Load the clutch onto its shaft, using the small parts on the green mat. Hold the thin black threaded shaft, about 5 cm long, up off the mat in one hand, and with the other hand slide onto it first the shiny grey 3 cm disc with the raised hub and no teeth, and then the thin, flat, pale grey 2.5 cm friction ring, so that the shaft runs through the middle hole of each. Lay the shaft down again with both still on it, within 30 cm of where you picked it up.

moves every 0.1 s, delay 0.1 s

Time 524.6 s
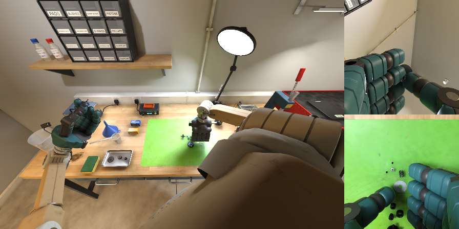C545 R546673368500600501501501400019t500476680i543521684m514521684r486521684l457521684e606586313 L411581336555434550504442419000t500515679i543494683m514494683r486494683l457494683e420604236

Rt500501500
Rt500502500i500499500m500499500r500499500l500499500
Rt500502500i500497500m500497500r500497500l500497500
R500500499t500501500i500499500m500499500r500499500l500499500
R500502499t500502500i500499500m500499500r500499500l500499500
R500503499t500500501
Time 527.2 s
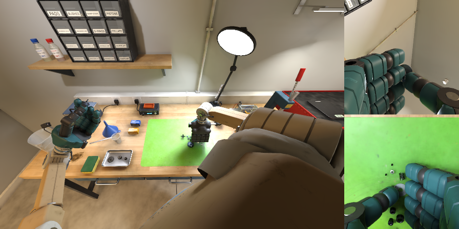C545 R546676368500600501501501400009t500482680i543516683m514516683r486516683l457516683e604589312 L411581336555434550504442419000t500515679i543494683m514494683r486494683l457494683e420604236

R500498499
hold
hold
hold
R500499498
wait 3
R500499499
hold
Rl500499500 Lm500503499
hold
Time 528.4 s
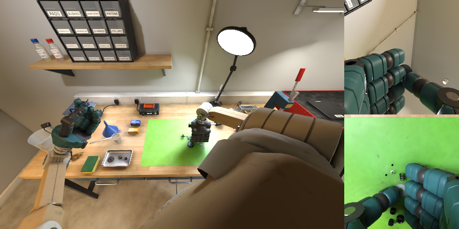C545 R546677368500600502501502400009t500481680i543516683m514516683r486516683l457516683e604589312 L411581336555434550504442419000t500515679i543494683m514494683r486494683l457494683e420604236

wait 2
Rt500502500i500498500m500498500r500498500l500497500
Rt500504500i500495500m500495500r500495500l500495500
hold
Rt500505500i500495500m500495500r500495500l500495500
Rt500505500i500495500m500495500r500495500l500495500
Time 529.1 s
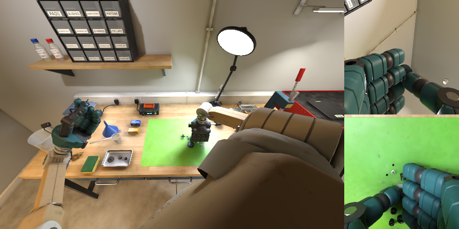C545 R546677369500600502501502400003t500483680i543512683m514512683r486512683l457512683e604589312 L411581336555434550504442419000t500515679i543494683m514494683r486494683l457494683e420604236

Rt500505500
Rt500502499i500499500m500499500r500499500l500499500
Rt500504499i500499500m500499500r500499500l500499500
hold
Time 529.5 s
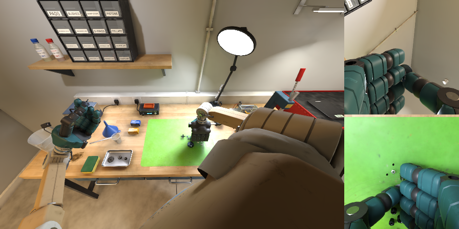C545 R546677368500600502501502400000t500486681i543508683m514508683r486508683l457508683e604589312 L411581336555434550504442419000t500515679i543494683m514494683r486494683l457494683e420604236

hold
R501498498
R500497498
R500496499
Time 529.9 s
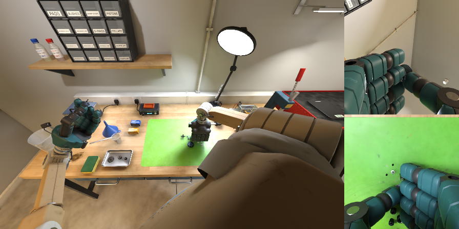C545 R546676368500600502501502400000t500486681i543508684m514508684r486508684l457508684e604589312 L411581336555434550504442419000t500515679i543494683m514494683r486494683l457494683e420604236

hold
R500496499
R500496499
hold
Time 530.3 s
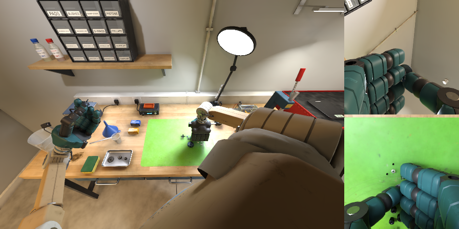C545 R546676368500600502501502400000t500486681i543508684m514508684r486508684l457508684e604589312 L411581336555434550504442419000t500515679i543494683m514494683r486494683l457494683e420604236

hold
R500493498
R499488498500499500500
R497484499500497500500
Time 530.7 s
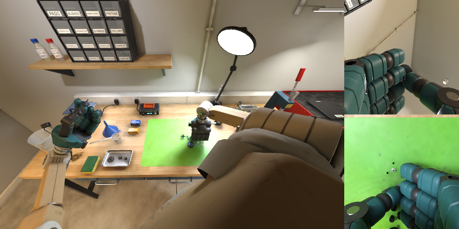C545 R546674368500600502501502400000t500486681i543508684m514508684r486508684l457508684e605588313 L411581336555434550504442419000t500515679i543494683m514494683r486494683l457494683e420604236

R494481500501495501500
R491478501501491501500
R488477501501488501500
R485478503502486502500
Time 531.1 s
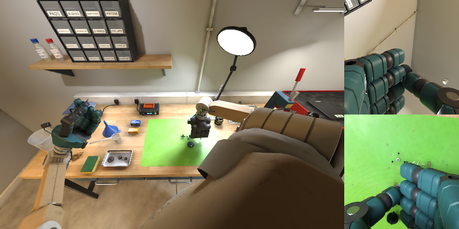C545 R543666369499600502512503401000t500486681i543508684m514508684r486508684l457508684e606582316 L411581336555434550504442419000t500515679i543494683m514494683r486494683l457494683e420604236

R482480503502484502500
R481480503502482502500
R480481502502482502500
R480481501502482502500
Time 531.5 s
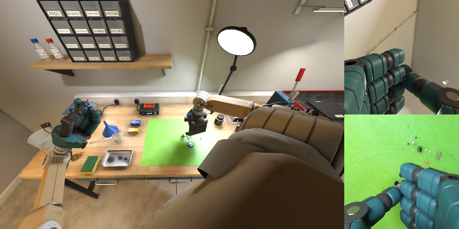C545 R535658371495600505537506407000t500486681i543508684m514508684r486508684l457508684e605578321 L411581336555434550504442419000t500515679i543494683m514494683r486494683l457494683e420604236

R480481501502482503500
R481481502503482503500
R480482501503482502500
R480481501503482502500
